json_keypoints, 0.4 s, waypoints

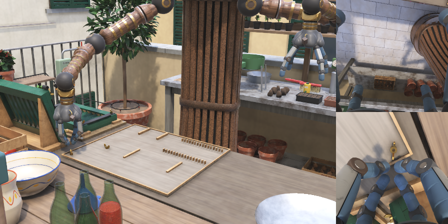R 763 -425 67, 0 0 -100, 2 -100 0, 19, tips 0 -19 179, 19 0 179, 0 19 179, -19 0 179. L 395 550 404, 0 0 -100, 63 -77 0, 195, tips 0 110 179, 110 0 179, 0 -110 179, -110 0 179. Base. Camera 2086 582 728, -89 -35 -31, -37 93 1
{"right": {"points": [763.2, -424.5, 187.3, 762.7, -405.3, 67.3, 763.4, -443.9, 67.3], "thumb": [0.0, -18.9, 178.9], "index": [19.1, -0.2, 178.7], "middle": [0.2, 19.3, 179.0], "ring": [-19.1, -0.2, 179.0]}, "left": {"points": [395.2, 549.5, 524.1, 463.2, 466.5, 403.7, 326.5, 633.0, 404.5], "thumb": [0.0, 109.7, 178.8], "index": [109.8, 0.0, 178.8], "middle": [0.0, -109.7, 178.8], "ring": [-109.8, 0.0, 178.8]}, "base": [0.0, 0.0, 0.000]}

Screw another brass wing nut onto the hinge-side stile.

{"right": {"points": [786.0, -403.1, 165.7, 786.0, -383.6, 45.7, 785.3, -422.6, 45.7], "thumb": [0.0, -19.1, 179.0], "index": [19.4, -0.1, 178.9], "middle": [0.3, 19.7, 179.2], "ring": [-19.7, 0.0, 178.9]}, "left": {"points": [396.5, 550.2, 523.3, 464.4, 467.2, 402.9, 327.8, 633.7, 403.7]}, "base": [0.1, 0.0, 0.000]}
